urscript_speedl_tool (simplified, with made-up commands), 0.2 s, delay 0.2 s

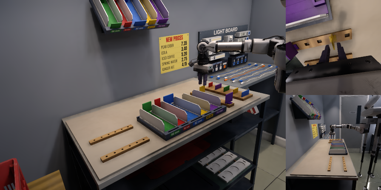R 338 379 1119, 0 100 0, -55 0 84, 24. Base. Camera 484, -3 36 93, 100 9 0

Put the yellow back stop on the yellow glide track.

speedl(in_tool([0.000, -0.002, 0.107, -0.01, 0.00, -0.02]), a=5)
rq_move(199)
set_base([0.000, 0.000, 0.00])
